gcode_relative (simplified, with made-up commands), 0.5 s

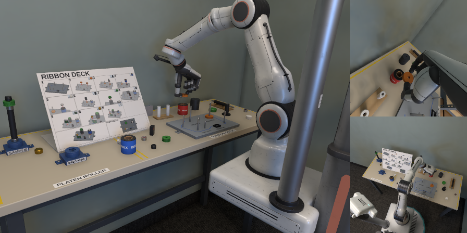R 652 -186 108, 2 -4 -100, 12 -99 4, 22, tips 24 37 154, 24 97 156, 9 64 89, -14 61 80, -31 59 72. Base. Camera -260 811 450, 66 -68 -32, -70 -71 5

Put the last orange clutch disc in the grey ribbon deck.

G91 G1 X-81.1 Y48.9 Z-0.7 A-0.1 B0.0 C-5.4 S6.3
